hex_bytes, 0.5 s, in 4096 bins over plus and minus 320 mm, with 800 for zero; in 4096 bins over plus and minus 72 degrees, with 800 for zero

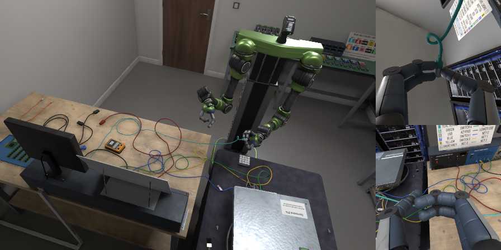R 184 991 1013, -31 42 -85, -94 0 34, 3, tips 0 -42 145, 12 -21 103, -12 -22 103. L 426 959 868, -79 -47 -39, 4 60 -80, 7, tips 0 13 129, 12 -12 130, -12 -11 130. Base. Camera 2107, 6 70 71, 100 -8 0

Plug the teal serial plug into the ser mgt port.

7FF802800800800800F97800800800800800800800800800802800802800800800FFF800800800800800800800800800852A81803
